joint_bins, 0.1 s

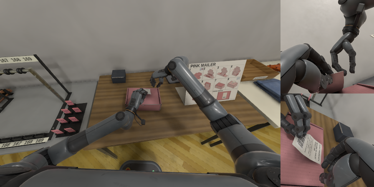R joints 39 33 -26 96 67 -80 -26, 609 -94 914, 0 0 -100, 38 93 0, 10, tips 17 34 123, 25 60 124, 6 61 125, -14 61 121. L joints 11 39 -48 124 119 38 -75, 526 -17 913, 74 -50 -44, -53 -4 -85, 0, tips 16 -44 122, 24 -54 124, 6 -54 125, -13 -46 119. Torso joints 630. Base. Head 2 49. Camera 128 2 1381, 65 2 -76, 3 -100 0

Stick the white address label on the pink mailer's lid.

128 128 128 128 128 128 128 26 128 128 128 128 128 128 128 128 128 128 128 128 125 126 126 125 120 127 133 0 128 128 128 128 128 128 128 128 128 128 128 128 128 128 128 128 128 128
